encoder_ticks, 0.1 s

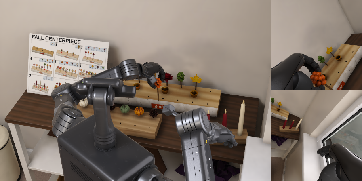R joints 46 127 23 131 136 -85 45, 187 -262 460, 0 0 -100, 100 0 0, 96, tips 15 -12 123, 21 106 124, 4 106 125, -13 107 122, -28 104 102. L joints 50 55 -35 117 35 -80 47, 535 296 215, 28 3 -96, -95 -10 -28, 30, tips 15 -23 124, 24 -68 125, 6 -69 125, -10 -43 56, -22 -42 51. Torso joints 288. Base. Camera -560 -802 1446, 51 58 -63, 72 -69 -6
2568,3493,2309,3537,3598,1079,2556,96,15,-12,123,21,106,124,4,106,125,-13,107,122,-28,104,102,2618,2674,1649,3379,2451,1140,2587,30,15,-23,124,24,-68,125,6,-69,125,-10,-43,56,-22,-42,51,288,0,0,2048

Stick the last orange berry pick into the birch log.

2568,3493,2309,3537,3598,1079,2556,96,15,-12,123,21,106,124,4,106,125,-13,107,122,-28,104,102,2687,2559,1604,3245,2397,1151,2545,15,17,-38,120,23,-61,124,6,-62,123,-10,-44,55,-21,-42,51,288,0,0,2048
